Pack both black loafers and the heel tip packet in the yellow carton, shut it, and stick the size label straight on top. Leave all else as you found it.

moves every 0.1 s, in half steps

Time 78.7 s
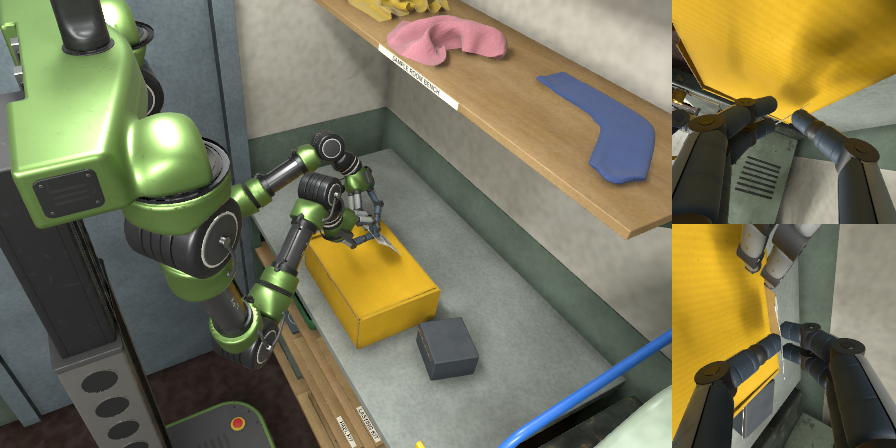C542 R529724492572556540549417527000t500490644i512504645m488504646e462715405 L530733512532572438572524565014t500516646i512485646m488485647e427713496

hold
hold
hold
hold
R499504498
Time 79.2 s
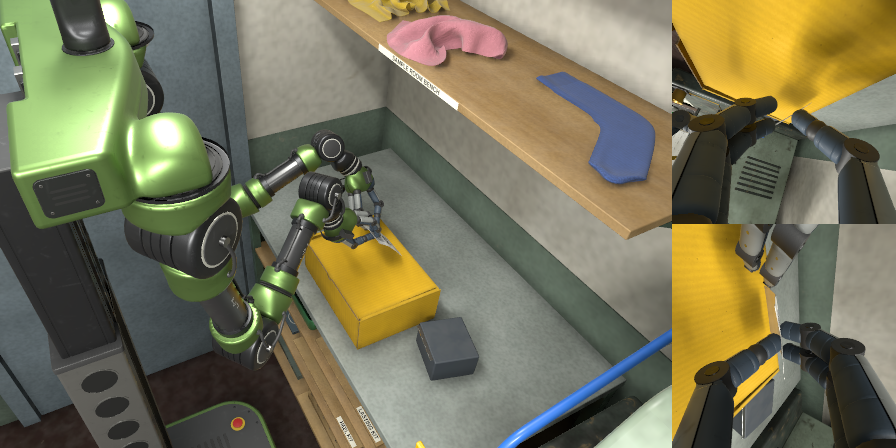C542 R529724492572556540549417527000t500490644i512504645m488504646e462715405 L530733512532572439572524565014t500516646i512485646m488485647e427713496

R497510497
R495522497500502502500
R493528496499502504500
R489534495497502505500
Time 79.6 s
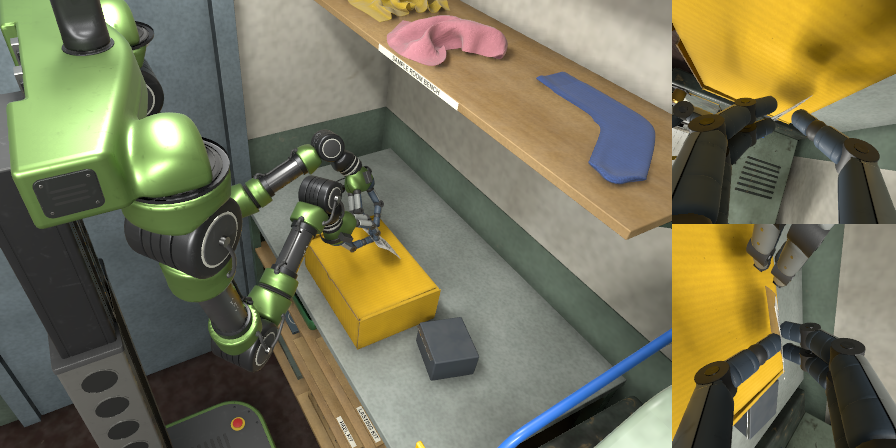C542 R529726492572557539550418527000t500490644i512504645m488504646e462715404 L530733512532572439572524565014t500516646i512485646m488485647e427713496

R485536492496500507500
R482534490496500507500
R480532489496500507500
R478532489496500507500
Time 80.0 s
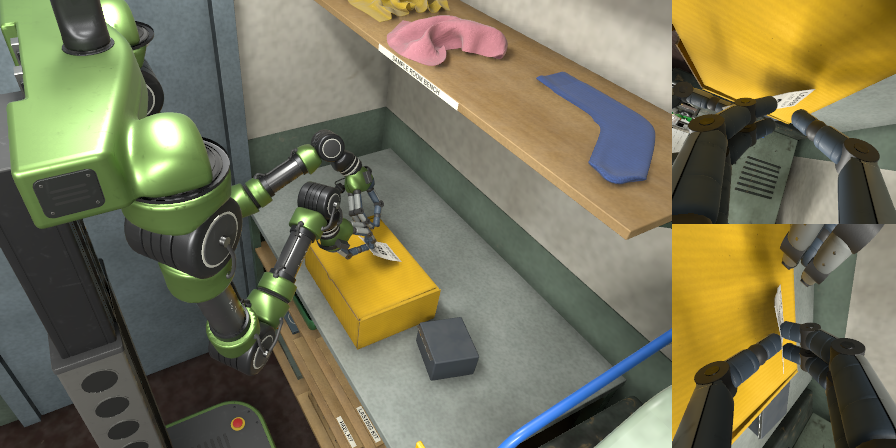C542 R526733491570561538553421529000t500490644i512504645m488504646e461715402 L530733512532572438572524565014t500516646i512485646m488485647e427713496

R478530489496500507500
R478530489 L499500494
R480528489497500505500 L503504488
R482528490497500505500 L508510475
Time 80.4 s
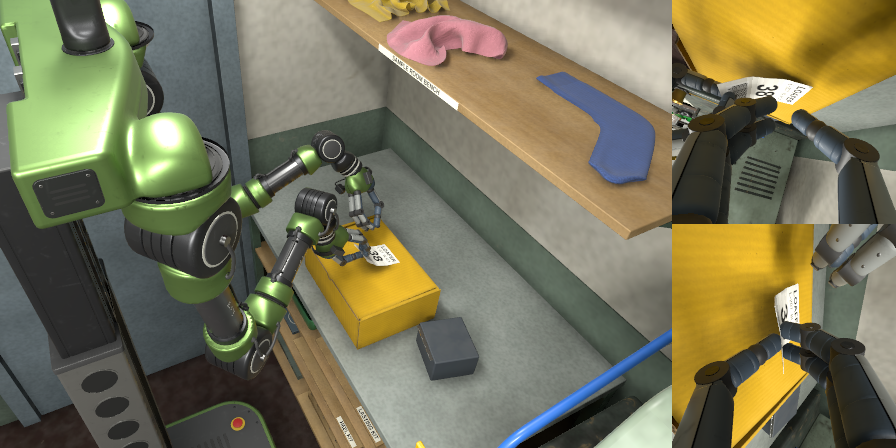C542 R523738489568564536556423531000t500490644i512504645m488504646e460716400 L531733511532572438572524565014t500516646i512485646m488485647e427713496

R484528490496500507500 L514518460
R486526490 L522524444500502500500
R488524491 L524530434
R489518493499500504500 L524532434
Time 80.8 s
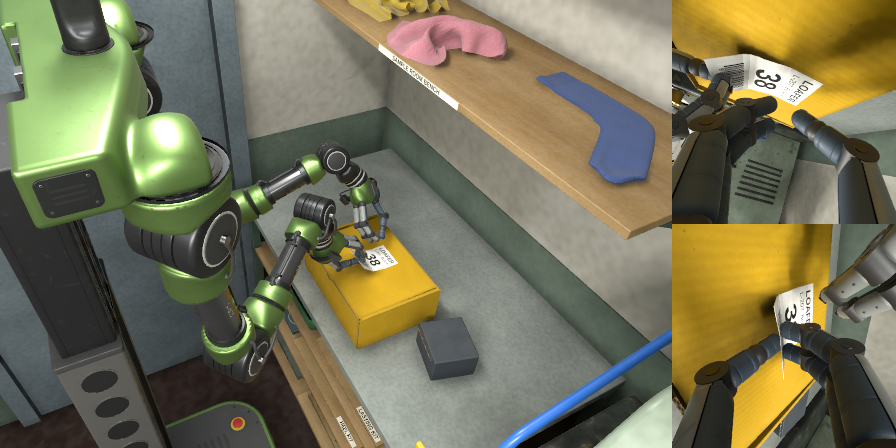C542 R521742488566566536558425532000t500490644i512504645m488504646e459716399 L534737503531572438572524565014t500516646i512485646m488485647e427714493

R491514494 L520534443
L512534458
L505536472
L500536484
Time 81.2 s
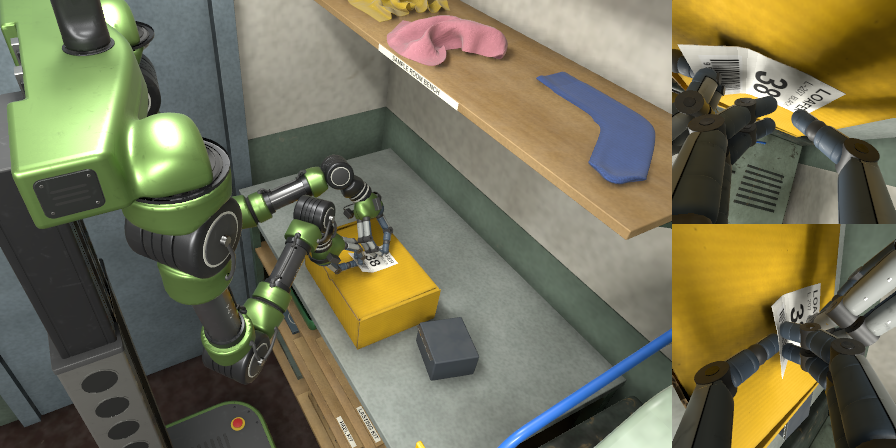C542 R520744488565567535559426532000t500490644i512504645m488504646e459716398 L536743496531572438572524565014t500516646i512485646m488485647e426714491

L496534491
L495528495
L495526497
L493526496
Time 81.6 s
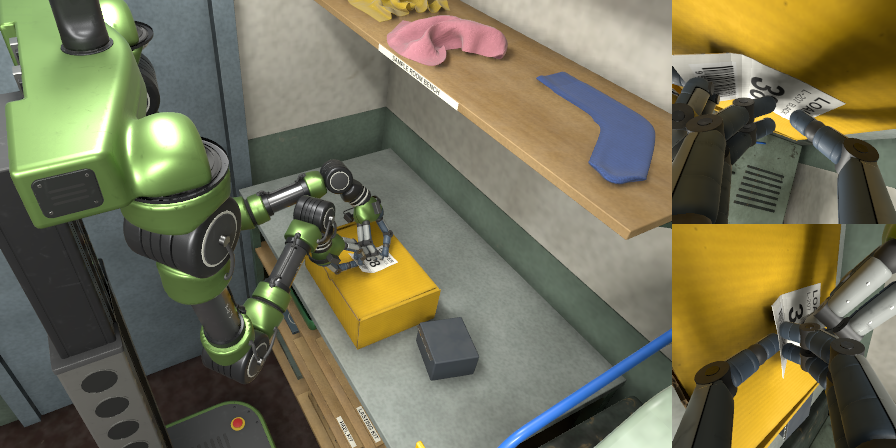C542 R520744488565567535559426532000t500490645i512504645m488504646e459716398 L537745496532572438573523565012t500514644i512484646m488485647e425714491

Rt500507497 Lt500503501
hold
Lt500505502
Li500503501
Lt500506503
Rt500503498i500498499m500497499
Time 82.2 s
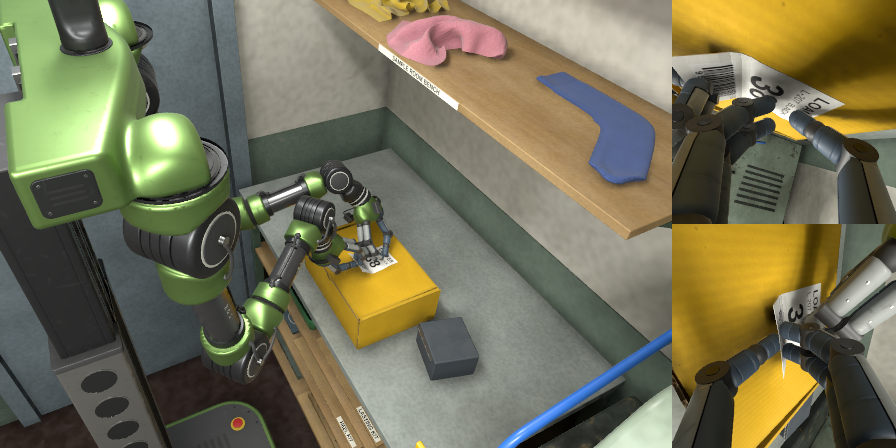C542 R520744488565567535559426532000t500490645i512504645m488504646e459716398 L537745496532571438573523565012t500514644i512484646m488485647e425714491

R497496497t500499500i500499500m500499500 Lt500507503
R495496497t500498500i500502500m500502500
R493494494t500497500i500503500m500503500 Lt500508503i500503501
R491494494t500497500i500505500m500505500 Li500503500
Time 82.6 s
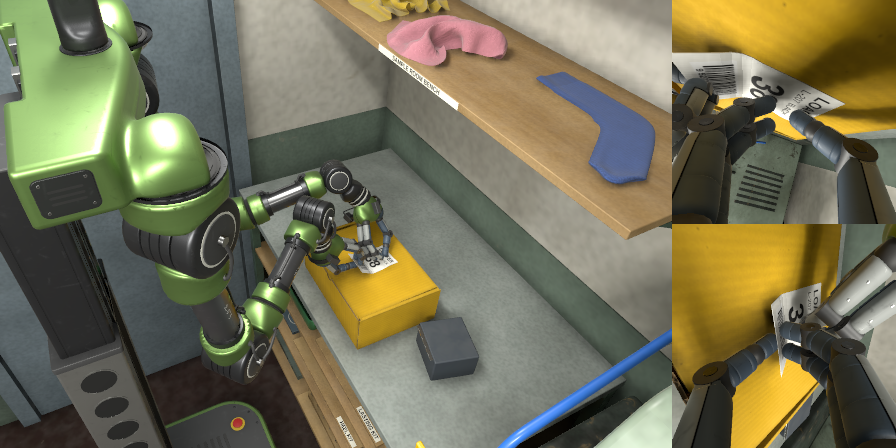C542 R520744488565567535559426532002t500487646i512505645m488505646e459716398 L537745496532571438573523565012t500514645i512484647m488485647e425714491

R491494494t500496499i500508500m500509500
R489494493t500496499i500507501 Lt500509503i500503500
R487496493t500497499i500506501
R487496493t500498499 Lt500510503i500504500
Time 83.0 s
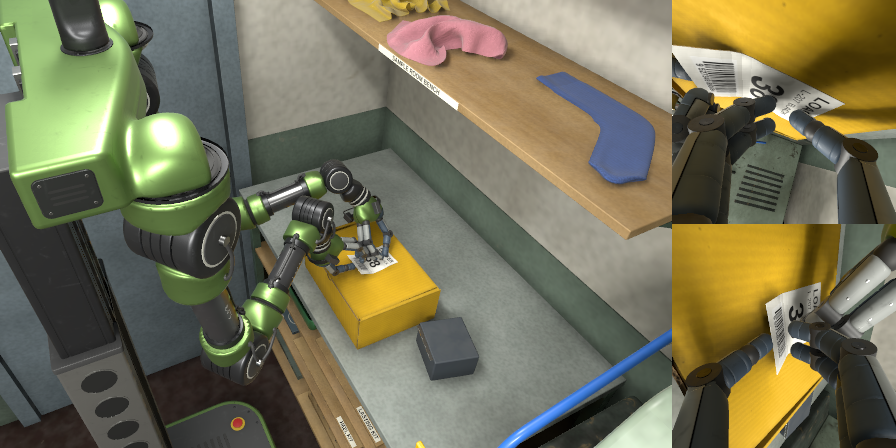C542 R519744487566567535559426532015t500481646i512513646m488513646e458716397 L537745496532571438573523564012t500514645i512484647m488485647e425714491

R485496492
R485496492t500499499 Lt500511503
R485496492m500501500
R493498496t500503500 Lt500511503i500504499
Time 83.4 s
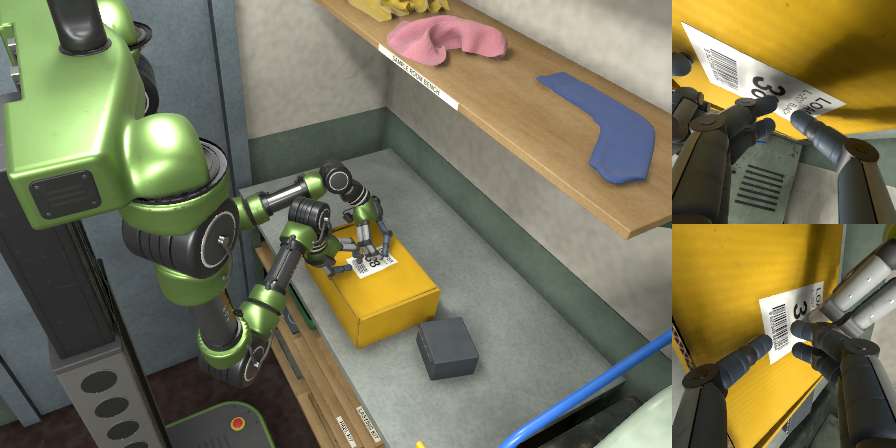C542 R517743486565567535559426532017t500480645i512515646m488514646e457717396 L536745496532571438573523565013t500515645i512485647m488485647e425714491

R496500499 Lt500511503
R496500499 Li500502499
R496500499
R497500497 Lt500511504
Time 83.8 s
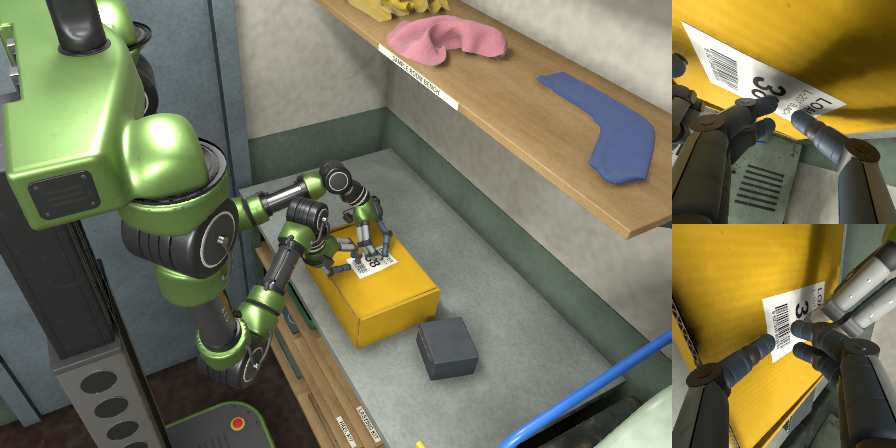C542 R516743486565567535559426532014t500483645i512515646m488515646e457717396 L536745496533571438573523565013t500515645i512485647m488485647e425714491

R497500497
R495502497 Lt500512504i500502500
R495502497
R495502497
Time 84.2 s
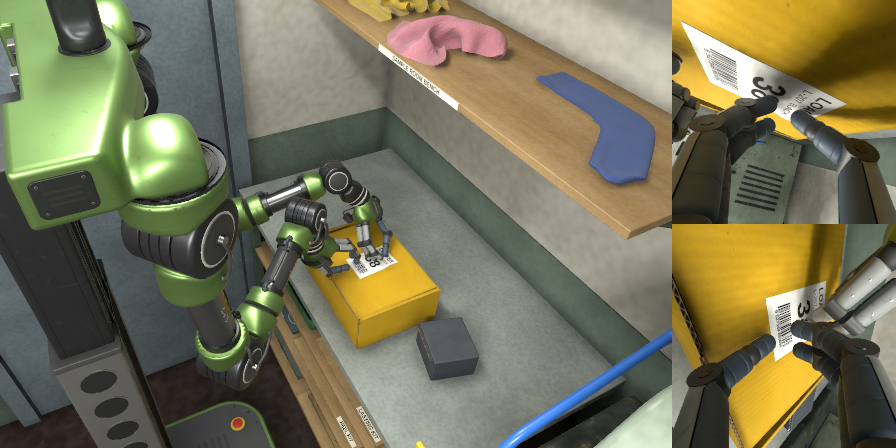C542 R515743485565567535559426532014t500484645i512515646m488515646e457717395 L536745496533571438573523565013t500515645i512485647m488485647e425714491

R495500497 Lt500513504
R493500496
R491500494
R491500494
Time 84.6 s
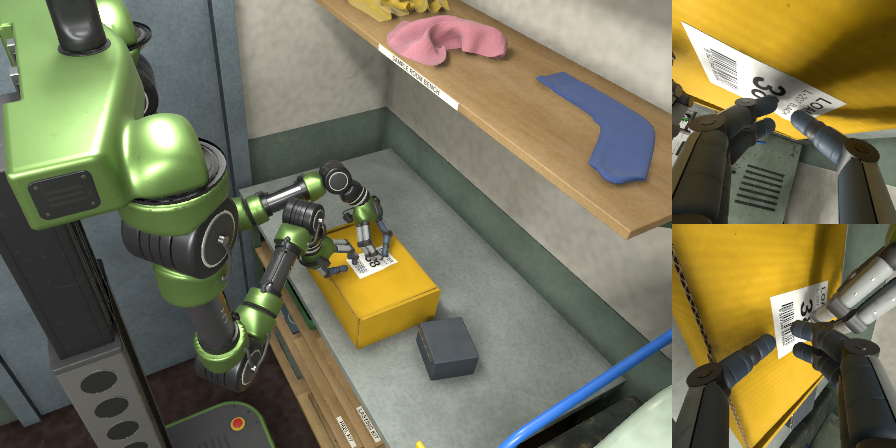C542 R514743485565567535559426532014t500484645i512515646m488515646e456717394 L536745496533571438573523565013t500515645i512485647m488485647e425714491

Lt500514504
R496500499
R498500500
hold
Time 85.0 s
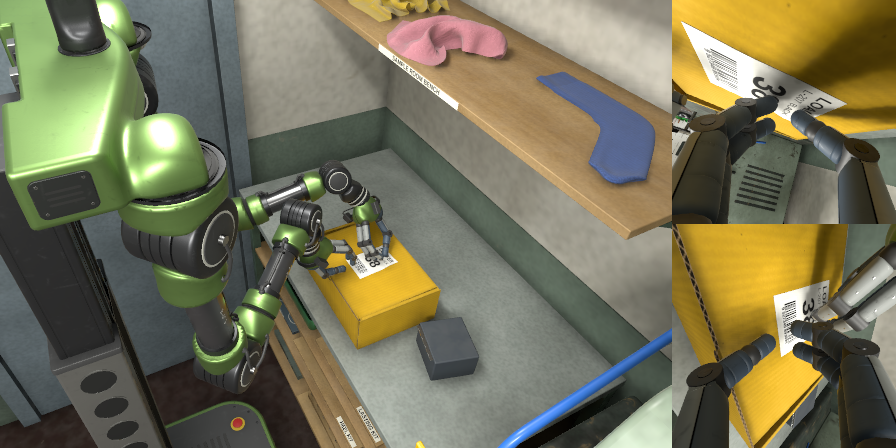C542 R513743484565567535559426532014t500484645i512515646m488515646e456717393 L536745496533571438573523565013t500515645i512486647m488485647e425714491

Lt500515505i500501500
hold
hold
Li500501499
Lt500516504
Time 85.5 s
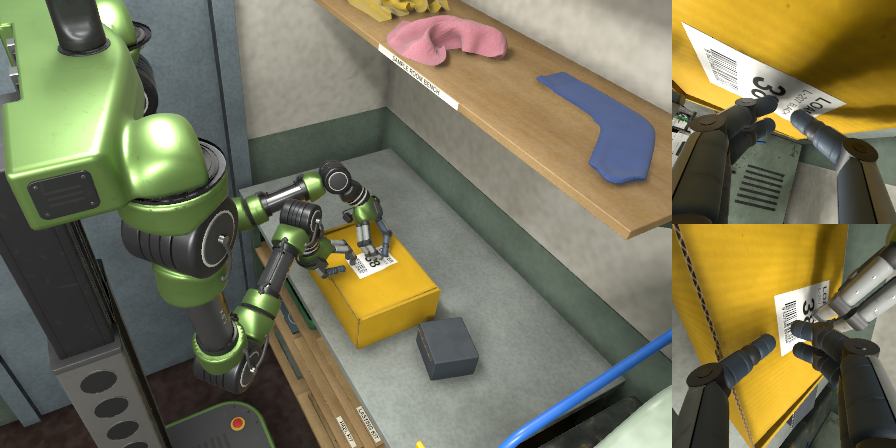C542 R513743484565567535559426532014t500484645i512515646m488515646e456717393 L536745496533571438573522565012t500515645i512486646m488485647e425714491

R504502501
R506504501 Li500499500
Lt500517504
hold
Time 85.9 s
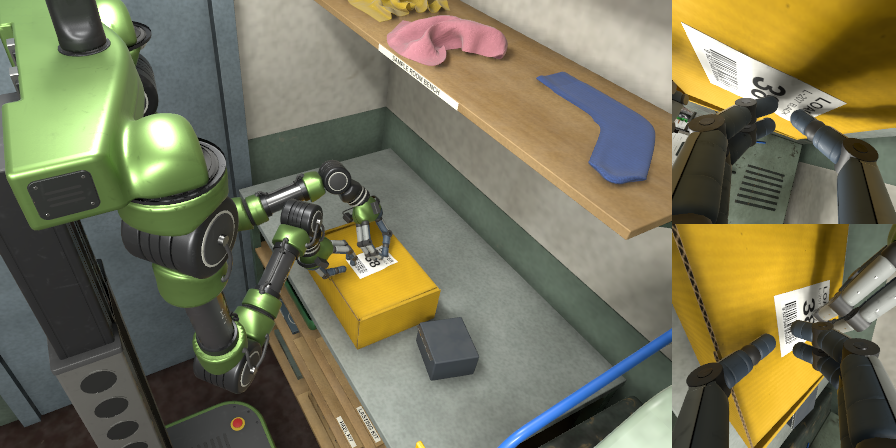C542 R513744484565567535559426532014t500484645i512515646m488515646e456717394 L536745496533571438573522565012t500515645i512486646m488485647e425714491

R502500500
hold
Lt500518504
R503498497 L497522497
R507494487501500496500 L497518497
R516484469503500495500 L495510497
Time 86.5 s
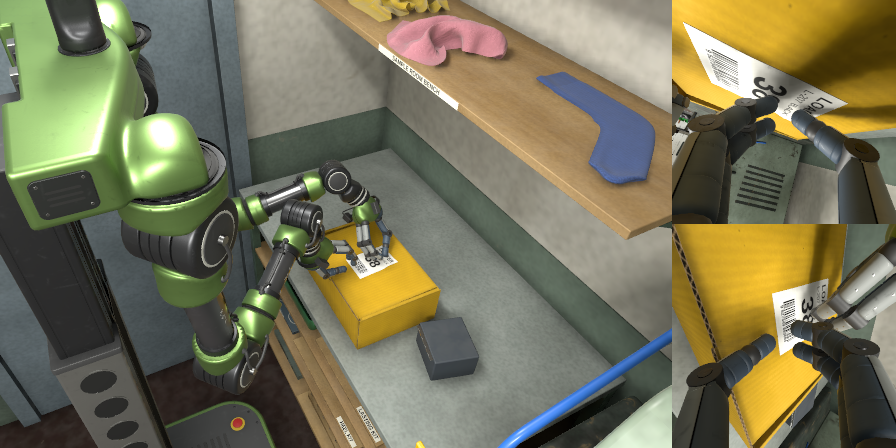C542 R514743483566566536558425532014t500484645i512515646m488515646e456717393 L536745496533572438573523565013t500516645i512486646m488485647e425714491

R527474449504500491500 L493500494
R538464429507500487500 L486490490t500517504
R543460414508500485500 L475482486
R546456402508500485500 L461482480t500512503
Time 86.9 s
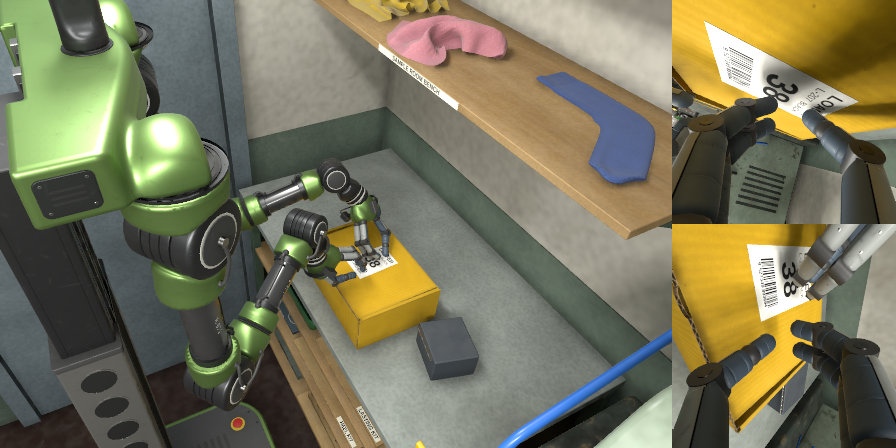C542 R520738472570561538553421529014t500484645i512515646m488515646e453718385 L534743495531572438572524565026t500529649i512486646m488485647e424715490

R547456398506500485500 L447488473t500505501
R548456394506500485500 L443496472t500493498
R548456394506500485500 L449508473t500486497
R548458394506502485500 L461518480t500487497
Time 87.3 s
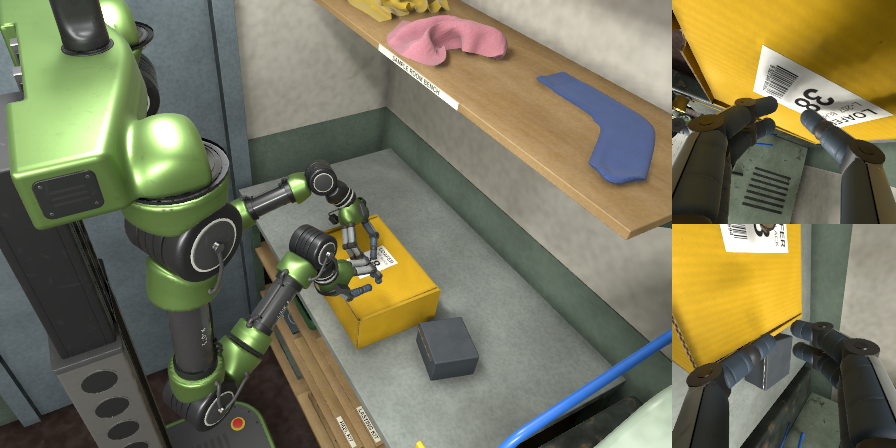C542 R528730456574554541547416526014t500484645i512515646m488515646e446717376 L526743490531572438572524565019t500522647i512486646m488485647e416716487

R547460400505502487500 L476524488t500492498
R542466411505502489500 L489524495
R533472430504500491500 L494522499
R522480452 L496518499
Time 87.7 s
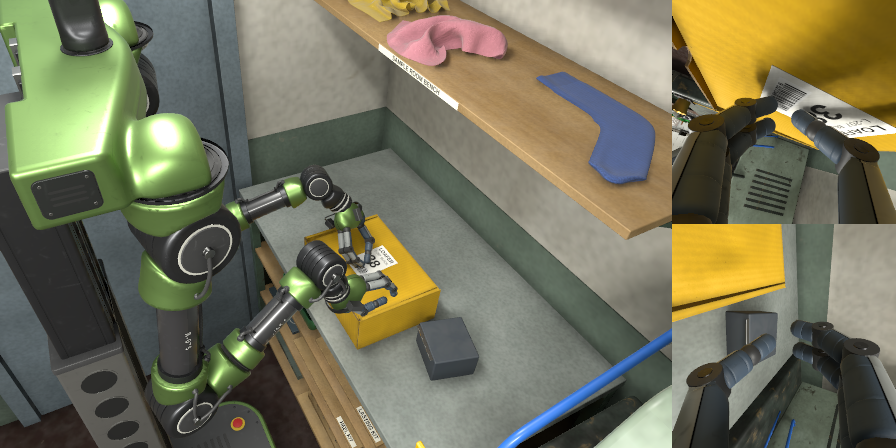C542 R535725442577548542542412524014t500484645i512515646m488515646e438716372 L524745490532572438573523565013t500515645i512486646m488485647e413717486

R511488472
R503496488500502498500
R501498496
hold
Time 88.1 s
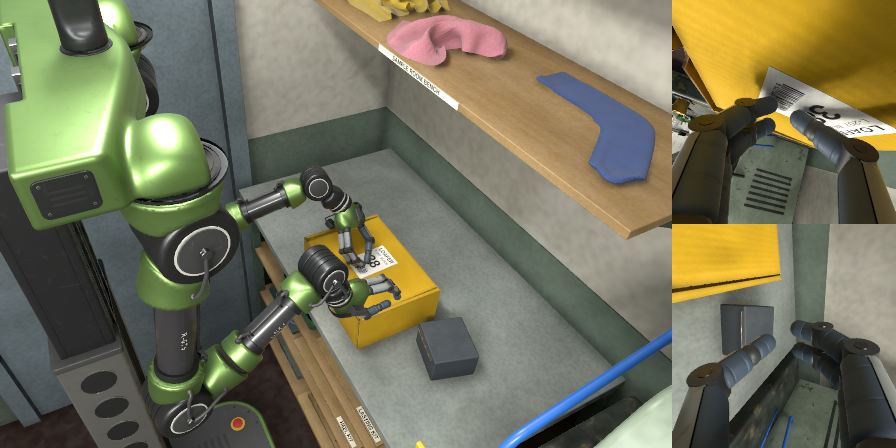C542 R536724440578547542541412523014t500484645i512515646m488515646e437715372 L524746490533572438573523565012t500514645i512486646m488485647e413717486

Lt500503501
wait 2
R496498501 Lt500504502
R494498501
Lt500505502
hold
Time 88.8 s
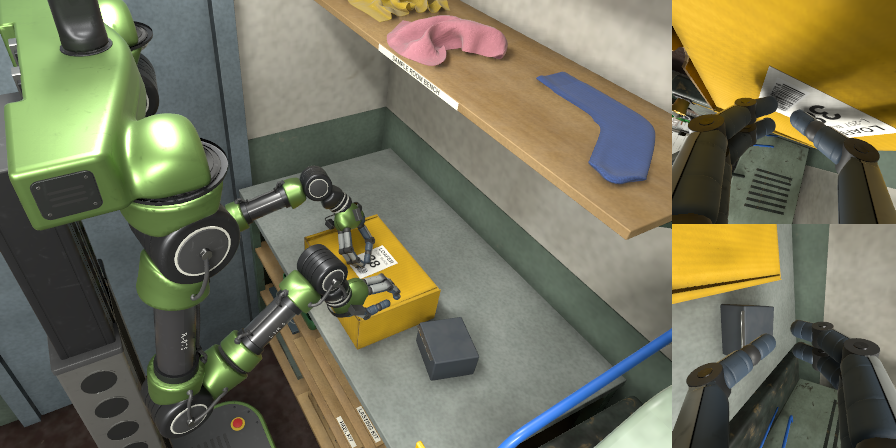C542 R535724440578547542541412523014t500484645i512515646m488515646e437715372 L524746490533572438573523565012t500515645i512486646m488485647e413717486

hold
Lt500505503
Lt500506503
Rt500496500i500505500m500504500 Lt500510503i500496501m500496500
Rt500488500i500513500m500513500 L493508496t500520502i500487501m500488500
Rt500480500i500521500m500520500 L495498497t500524501m500488500
Rt500477500i500524500m500524500 L496480501t500525501i500491500
